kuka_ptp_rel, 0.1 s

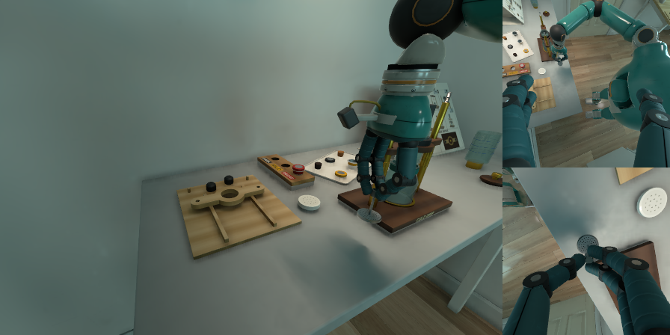R joints 68 67 -56 106 81 -90 58, 456 -263 883, 0 -1 -100, 100 -9 0, 0, tips 0 -10 145, 12 10 147, -12 5 146. L joints 112 55 -29 77 -49 107 -100, 380 85 1381, -16 -67 -72, -98 5 17, 126, tips 0 75 145, 12 -74 147, -12 -74 147. Torso joints 467. Base. Head -9 24. Camera 199 -14 1051, 90 -14 -41, -15 -99 0

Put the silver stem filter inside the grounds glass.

R: PTP_REL {A1 2.30, A2 -0.95, A3 0.65, A4 -3.89, A5 1.31, A6 -1.86, A7 -1.92}
